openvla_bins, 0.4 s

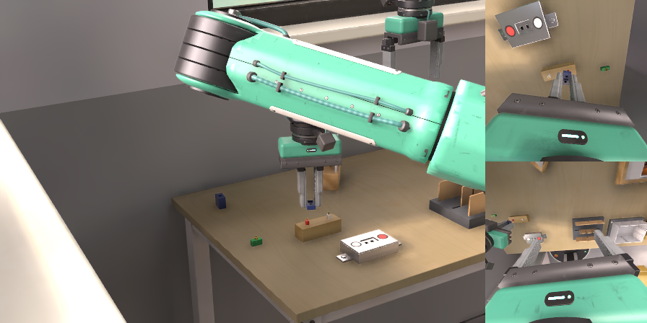R 332 -165 1334, 5 94 34, 85 -22 48, 110. L 128 72 1289, 5 94 34, -100 6 -3, 16. Camera 597, -5 -94 -34

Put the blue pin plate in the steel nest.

128 128 128 128 128 128 255 148 132 116 130 180 147 25
